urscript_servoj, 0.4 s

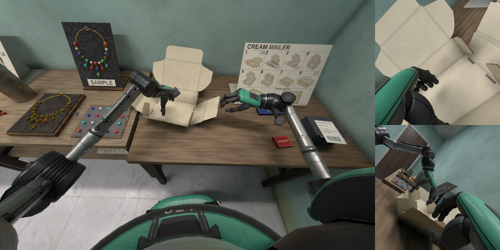R joints 14 34 3 86 112 -76 -82, 490 -231 109, 25 64 -73, 24 69 69, 23, tips 16 31 123, 23 69 124, 6 70 124, -10 40 65, -21 39 58. L joints 45 21 -45 95 30 -74 21, 555 30 85, -1 0 -100, -91 42 1, 85, tips 16 5 124, 21 -95 126, 4 -96 125, -12 -95 122, -27 -94 107. Torso joints 262. Base. Head -7 49. Camera 122 -9 525, 57 -8 -82, -12 -99 1
servoj([0.2529, 0.5995, 0.0532, 1.4924, 1.9523, -1.3303, -1.4258]) # right
rq_move(194) # right
set_thumb([0.016, 0.031, 0.123]) # right
set_index([0.023, 0.069, 0.124]) # right
set_middle([0.006, 0.070, 0.124]) # right
set_ring([-0.010, 0.040, 0.065]) # right
set_little([-0.021, 0.039, 0.058]) # right
servoj([0.7923, 0.3585, -0.7807, 1.6541, 0.5157, -1.2992, 0.3682]) # left
rq_move(29) # left
set_thumb([0.016, 0.005, 0.124]) # left
set_index([0.021, -0.095, 0.126]) # left
set_middle([0.004, -0.096, 0.125]) # left
set_ring([-0.012, -0.095, 0.122]) # left
set_little([-0.027, -0.094, 0.107]) # left
set_torso([0.262])
set_base([0.000, 0.000, 0.0000])
set_head([-0.1168, 0.8503])

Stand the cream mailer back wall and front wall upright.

servoj([0.2415, 0.5781, 0.0565, 1.5435, 1.9319, -1.2524, -1.3578]) # right
rq_move(156) # right
set_thumb([0.015, 0.020, 0.124]) # right
set_index([0.024, 0.072, 0.125]) # right
set_middle([0.006, 0.073, 0.125]) # right
set_ring([-0.010, 0.040, 0.067]) # right
set_little([-0.021, 0.039, 0.060]) # right
servoj([0.8031, 0.4001, -0.7614, 1.4724, 0.7193, -1.1060, 0.0247]) # left
rq_move(69) # left
set_thumb([0.015, -0.008, 0.125]) # left
set_index([0.021, -0.089, 0.126]) # left
set_middle([0.004, -0.090, 0.125]) # left
set_ring([-0.012, -0.092, 0.122]) # left
set_base([0.000, 0.000, 0.0001])
set_head([-0.1183, 0.8490])
